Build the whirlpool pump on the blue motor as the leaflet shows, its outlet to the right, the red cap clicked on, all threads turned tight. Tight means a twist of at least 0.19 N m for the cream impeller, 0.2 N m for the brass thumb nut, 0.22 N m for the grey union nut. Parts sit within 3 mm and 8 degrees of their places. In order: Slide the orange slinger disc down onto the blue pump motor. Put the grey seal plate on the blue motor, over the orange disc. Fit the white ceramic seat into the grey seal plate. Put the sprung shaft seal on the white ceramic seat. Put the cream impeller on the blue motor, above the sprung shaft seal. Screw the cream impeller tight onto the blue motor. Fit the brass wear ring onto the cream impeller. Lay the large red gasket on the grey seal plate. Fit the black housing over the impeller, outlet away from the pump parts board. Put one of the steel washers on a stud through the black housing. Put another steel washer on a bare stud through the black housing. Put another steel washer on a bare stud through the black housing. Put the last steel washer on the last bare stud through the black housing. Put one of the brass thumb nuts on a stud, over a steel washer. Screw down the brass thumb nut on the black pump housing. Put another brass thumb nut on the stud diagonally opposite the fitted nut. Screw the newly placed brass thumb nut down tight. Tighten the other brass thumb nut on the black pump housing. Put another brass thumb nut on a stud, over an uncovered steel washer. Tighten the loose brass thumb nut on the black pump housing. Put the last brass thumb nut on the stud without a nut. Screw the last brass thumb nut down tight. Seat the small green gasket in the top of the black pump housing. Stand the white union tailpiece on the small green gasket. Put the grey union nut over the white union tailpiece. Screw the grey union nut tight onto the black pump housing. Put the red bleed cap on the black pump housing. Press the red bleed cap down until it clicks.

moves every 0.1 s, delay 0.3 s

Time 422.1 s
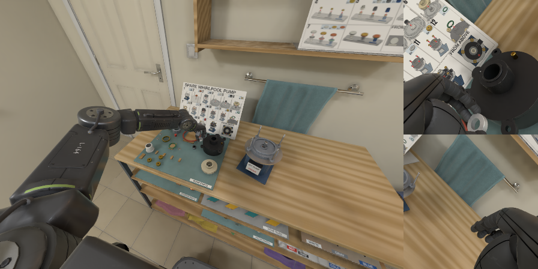C542 R619556290500600500531500595081t513490603i518589604m503590605r489590602l476588586e619529194 L501627389500600499435499424019t513476605i520444606m505444605r492466549l482465544e430557327 E518542

L563464479500512500500
L561465477500511500500e544487502
L561465474500511499500e544486500
L560465473500511499500e543486497
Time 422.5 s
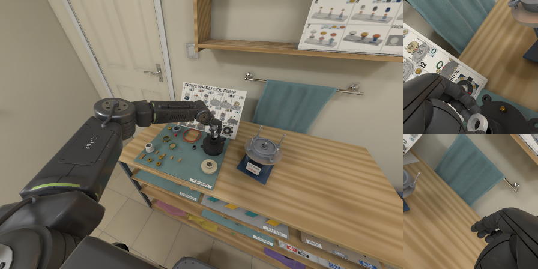C542 R619556290500600500531500595081t513490603i518589604m503590605r489590602l476588586e619529194 L520616385500600499427500432019t512476605i520444606m505444605r492465548l482465544e442553329 E518542

L559465470500511499500e544489496
L558465469501511499500e545488494
L556466467501511500500
L554467466501511500500
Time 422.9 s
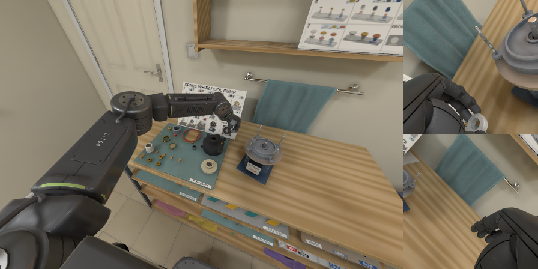C542 R619556290500600500531500595081t513490603i518589604m503590605r489590602l476588586e619529194 L540606377500600499419499441019t512476605i520444606m505444605r492465548l482465544e455549330 E518542

L549469466500510500500
L543474468500509499500
L534486474500507499500
L524497481500505499500
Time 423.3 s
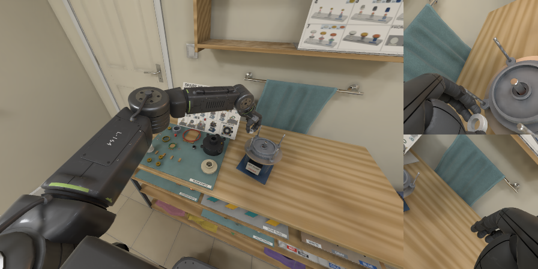C542 R619556290500600500531500595081t513490603i518589604m503590605r489590602l476588586e619529194 L557595368500600500413499451019t512476605i520444606m505444605r492465548l482465544e468545327 E518542

L514503488
hold
hold
hold
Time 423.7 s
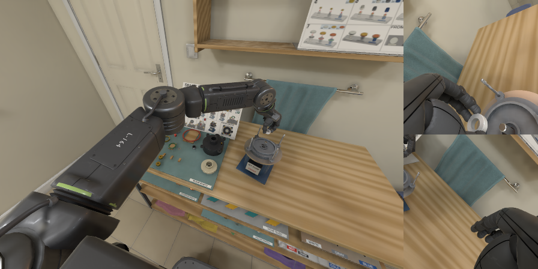C542 R619556290500600500531500595081t513490603i518589604m503590605r489590602l476588586e618529194 L570590360500600500409500459019t512476605i520444606m505444605r492465548l482465544e478544324 E518542

hold
hold
hold
L498499499
L497499499
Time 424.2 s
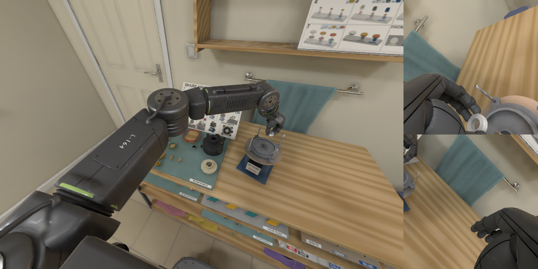C542 R619556290500600500531500595081t513490603i518589604m503590605r489590602l476588586e618529194 L571591358500600499408500460019t512476605i520444606m505444605r492465548l482465544e479545324 E518542

hold
hold
Lt502492498i499506498
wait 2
L498501499
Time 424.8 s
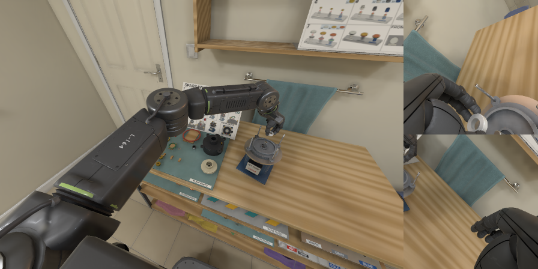C542 R619556290500600500531500595081t513490603i518589604m503590605r489590602l476588586e618529194 L571591358500600500408500460019t512476605i520444606m505444605r492465548l482465544e479545324 E518542

L498503499
L498505499
L498506499500501500500
L498507498
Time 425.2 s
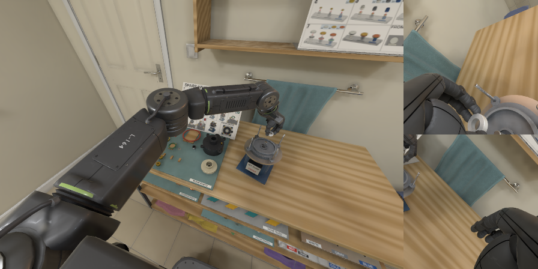C542 R619556290500600500531500595081t513490603i518589604m503590605r489590602l476588586e618529194 L571591358500600499408500460019t513476605i520445605m505444605r492465548l482465544e479545324 E518542

L498507498e501500499
L498507498e501499499
L498506499501500500500e501500499
L498506499
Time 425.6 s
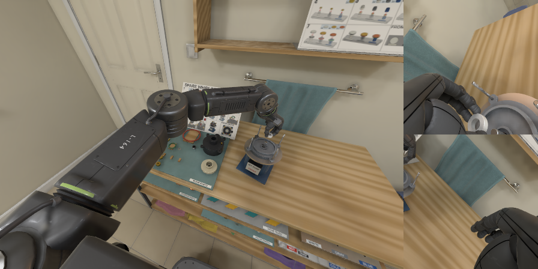C542 R619556290500600500531500595081t513490603i518589604m503590605r489590602l476588586e618529194 L571593358500600499408500460019t513476605i520445605m505444605r492465548l482465544e479546324 E518542

L498507499
L498507499
L498507499
L498507499t500492498i500505499
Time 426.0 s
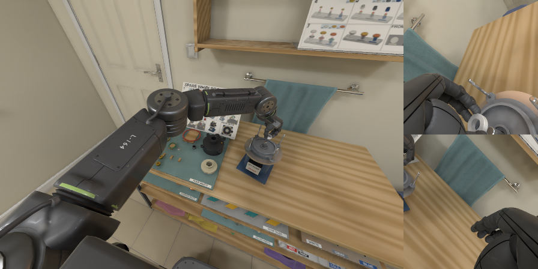C542 R619556290500600500531500595081t513490603i518589604m503590605r489590602l476588586e618529194 L571595358500600500408500460019t513476605i520445605m505444605r492465548l482465544e479545324 E518542

L498507499
L499507499
L499507499
L499508499
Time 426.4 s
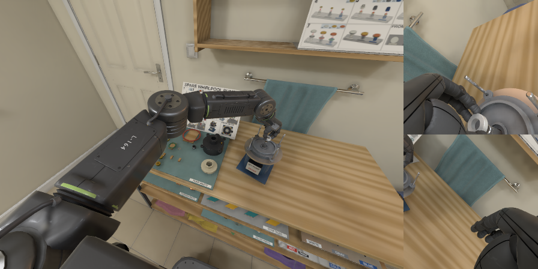C542 R619556290500600500531500595081t513490603i518589604m503590605r489590602l476588586e618529194 L571597358500600500408500460019t513476605i520445605m505444605r492465548l482465544e479546324 E518542

L498508499
L498506499
L498504499
L499503499
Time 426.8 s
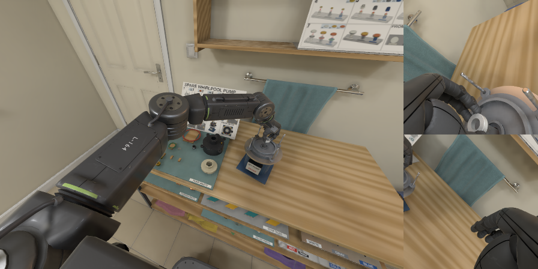C542 R619556290500600500531500595081t513490603i518589604m503590605r489590602l476588586e618529194 L571600358500600500408500460019t512476605i521445606m505444605r492465548l482465544e479548324 E518542

L499502499
L499502499
L498502499
L498502499
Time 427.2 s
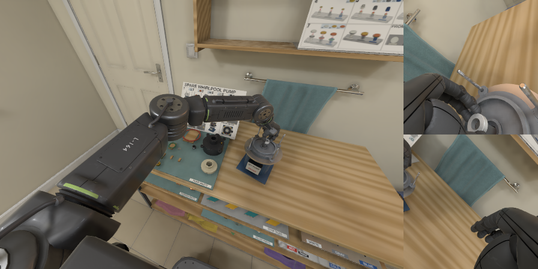C542 R619556290500600500531500595081t513490603i518589604m503590605r489590602l476588586e618529194 L571602358500600500408500460019t512476605i521445606m505444605r492465548l482465544e479549325 E518542

L498502499
L499503499
L499504499
L499505499
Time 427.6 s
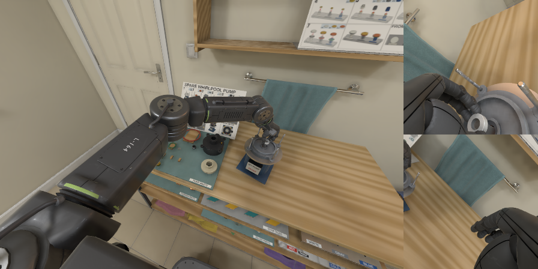C542 R619556290500600500531500595081t513490603i518589604m503590605r489590602l476588586e618529194 L571602358500600500408500460019t512476605i521445606m505444605r492465548l482465544e479549325 E518542

L498506499
L498506499
L498507499
L499507500
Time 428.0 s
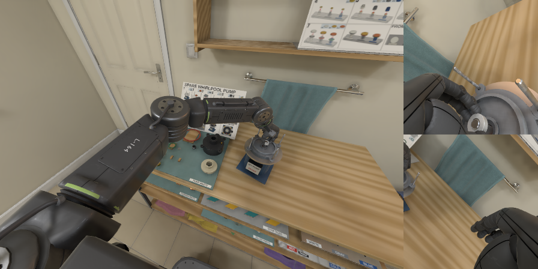C542 R619556290500600500531500595081t513490603i518589604m503590605r489590602l476588586e618529194 L571604358500600500408500460019t512476605i521445606m505444605r492465548l482465544e479550324 E518542

L499507500
L499506499
L498504499
L498503499
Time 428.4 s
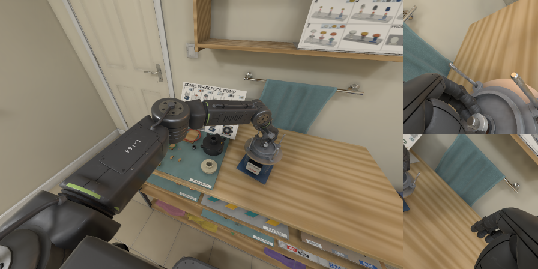C542 R619556290500600500531500595081t513490603i518589604m503590605r489590602l476588586e618529194 L571606358500600500408500460019t512476605i521445606m505444605r492465548l482465544e479551325 E518542

L498502499
hold
hold
hold
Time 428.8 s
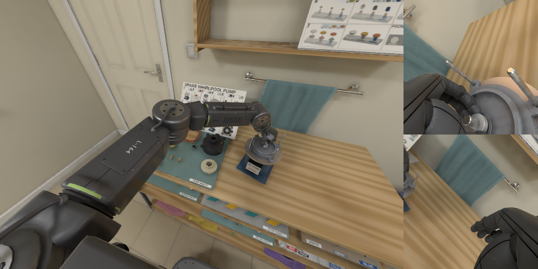C542 R619556290500600500531500595081t513490603i518589604m503590605r489590602l476588586e618529194 L571608358500600500408500460019t512476605i521445606m505444605r492465548l482465544e479553324 E518542

Lt501494499i499504499m500503499
Lt500498500i500501500m500501500
Lt500501500i500499500m500499500
Lt500501500i500498500m500498500
Lt500502500i500498500m500498500
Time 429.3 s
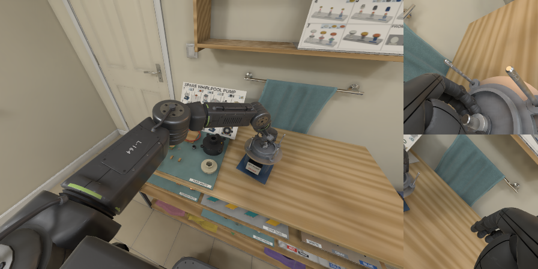C542 R619556290500600500531500595081t513490603i518589604m503590605r489590602l476588586e618529194 L571608358500600500408500460019t512476605i521445606m505444605r492465548l482465544e479553324 E518542

Lt500502500i500497500m500497500
Lt500505500i500495500m500495500r500500501l500500501
Lr500502502l500500502
Lm500498500r500501505l500502504
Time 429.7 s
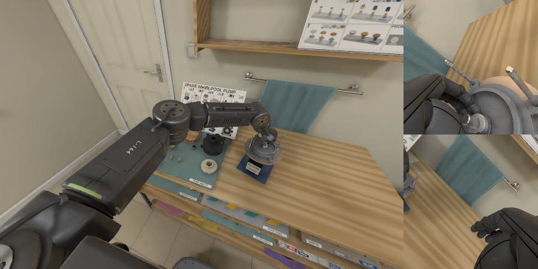C542 R619556290500600500531500595081t513490603i518589604m503590605r489590602l476588586e618529194 L571608358500600500408500460023t512478605i521443606m505442606r492465548l482465544e479553324 E518542

Li499499500
Ll500500502
Lr500500502l501500501
Lr500500502l501500501
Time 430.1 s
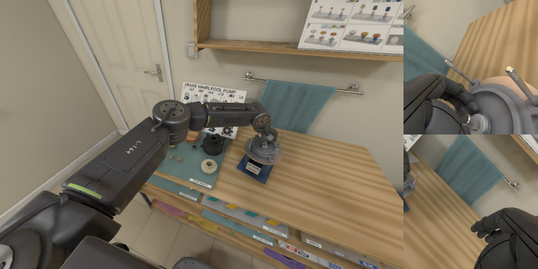C542 R619556290500600500531500595081t513490603i518589604m503590605r489590602l476588586e618529194 L571608358500600500408500460032t512482605i521438606m505438606r492466552l482466547e479553324 E518542

Ll501501502
hold
Lr500500501l500500501
L499498499
L499491499
L499482499
L498474499
L498471499
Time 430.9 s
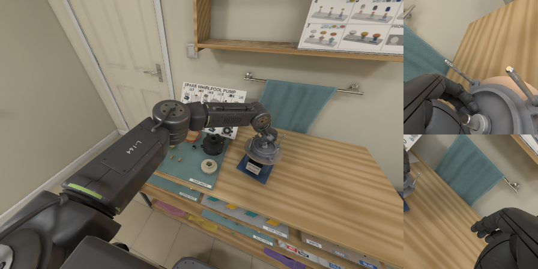C542 R619556290500600500531500595081t513490603i518589604m503590605r489590602l476588586e618529194 L571608358500600500408500460032t512483605i520438606m505438606r492466555l482467550e479553324 E518542

L498477499
hold
hold
L499497499
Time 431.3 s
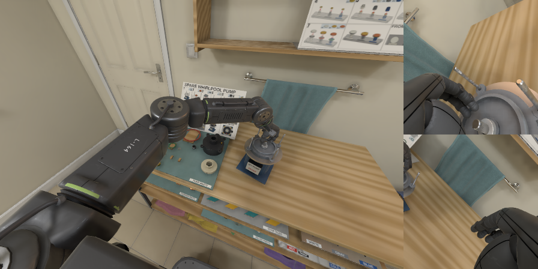C542 R619556290500600500531500595081t513490603i518589604m503590605r489590602l476588586e618529194 L571602358500600500408500460032t512483605i520438606m505438606r492466556l482467550e479550325 E518542

hold
hold
L498502500499500499500
L498506500497500497500e501505501
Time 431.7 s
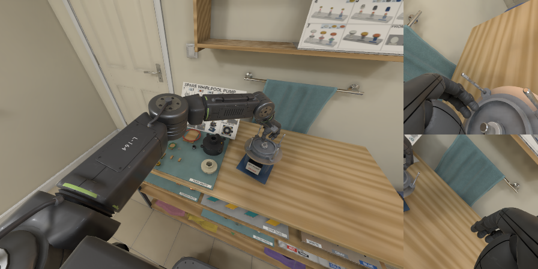C542 R619556290500600500531500595081t513490603i518589604m503590605r489590602l476588586e618529194 L571599358500600500408500460032t512483605i520438606m505438606r492466556l482467550e478548325 E518542

L498510501496500495500
L498512501496500494500
L498514501496500495500
L498516500497500496500
L499517500498500497500
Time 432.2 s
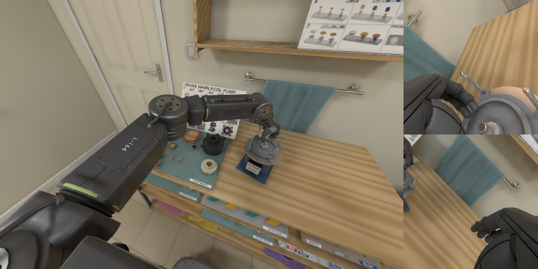C542 R619556290500600500531500595081t513490603i518589604m503590605r489590602l476588586e618529194 L571601358502600498408501460032t512483605i520438606m505438606r492466556l482467550e478550325 E518542

L499516499
hold
hold
L498501499
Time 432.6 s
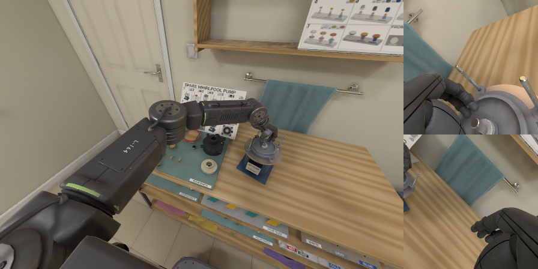C542 R619556290500600500531500595081t513490603i518589604m503590605r489590602l476588586e619529194 L571606358507600494408504460032t512483605i520438606m505438606r492466556l482467550e477554325 E518542

hold
hold
Lt501494500i500506500m500506500
hold
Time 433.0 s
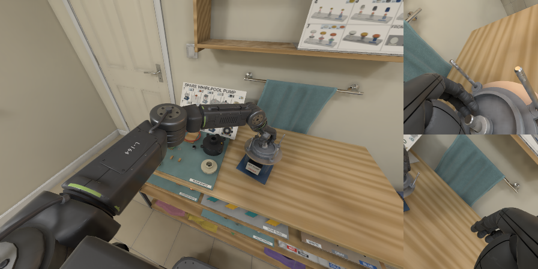C542 R619556290500600500531500595081t513490603i518589604m503590605r489590602l476588586e618529194 L571608358507600494408505460032t512483605i520438606m505438606r492466556l482467550e477556325 E518542

Lt500494500i500506500m500506500
Lt500494500i500507500m500506500
Lt500499500i500506500m500506500
Li500507499m500501499
Lt500494498i500503498m500502498r500500499
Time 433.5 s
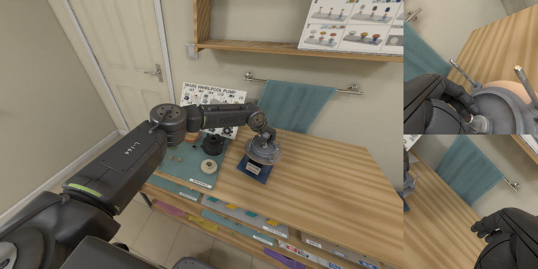C542 R619556290500600500531500595081t513490603i518589604m503590605r489590602l476588586e618529194 L571608358507600494408505460022t513478605i520444606m505444606r492466556l482467550e477556325 E518542

Lt501489497i499504498m500503498r500500498l500500498
Lt501491498i499502499m500502499
Lt501493499r500500497
Li500503499m500502499l500500498
